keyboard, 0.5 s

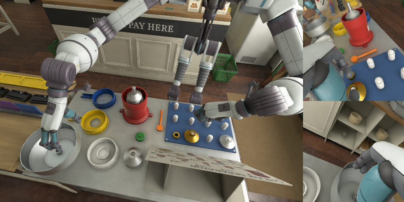R -325 555 284, 0 100 0, -34 0 -94, 107, tips 21 -6 153, 30 121 154, 6 121 155. L 274 570 371, 1 99 16, 100 0 -9, 17, tips 24 -32 133, 25 -84 135, 9 -54 93. Camera 712, 2 77 64, 100 -3 0

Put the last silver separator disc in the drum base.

R> x1 L> d98 f45 s38 q2
